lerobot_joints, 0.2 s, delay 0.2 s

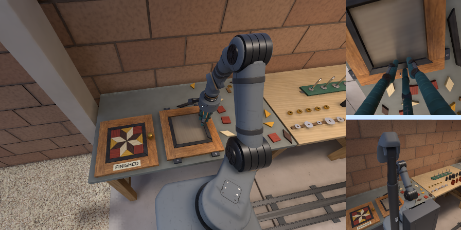R joints 42 -42 32 124 -6 26 52, 495 -104 52, 3 1 -100, 86 51 3, 30. Torso joints 780. Base. Head -10 52. Camera 14 156 767, 61 -11 -79, -17 -99 0
{"j1.pos": 42.4, "j2.pos": -42.4, "j3.pos": 31.6, "j4.pos": 123.8, "j5.pos": -5.8, "j6.pos": 26.3, "j7.pos": 52.1, "grip.pos": 23, "t1.pos": 780.3, "forward.pos": 0.0, "left.pos": 0.0, "turn_left.pos": 0.0, "pan.pos": -9.9, "tilt.pos": 52.0}

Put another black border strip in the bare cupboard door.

{"j1.pos": 42.7, "j2.pos": -42.8, "j3.pos": 33.1, "j4.pos": 124.8, "j5.pos": -5.1, "j6.pos": 22.7, "j7.pos": 53.3, "grip.pos": 18, "t1.pos": 780.3, "forward.pos": 0.0, "left.pos": 0.1, "turn_left.pos": 0.0, "pan.pos": -10.0, "tilt.pos": 51.9}
